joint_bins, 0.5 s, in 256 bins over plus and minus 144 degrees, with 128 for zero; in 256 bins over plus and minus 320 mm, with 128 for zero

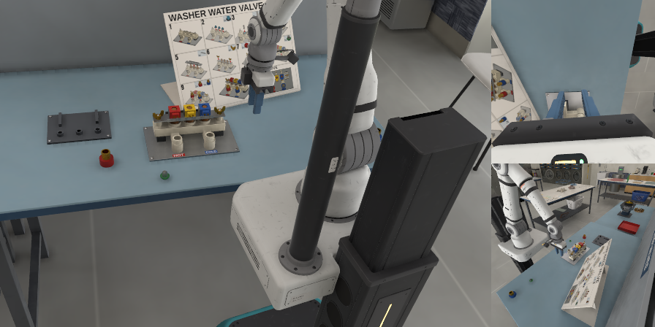R joints -6 14 134 1 32 99, 421 40 119, 1 1 -100, -100 8 -1, 32. Torso joints 526. Base. Camera -607 564 893, 68 -34 -65, -38 -92 9

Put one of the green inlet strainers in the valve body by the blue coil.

149 129 134 128 121 104 75 128 128 128 128
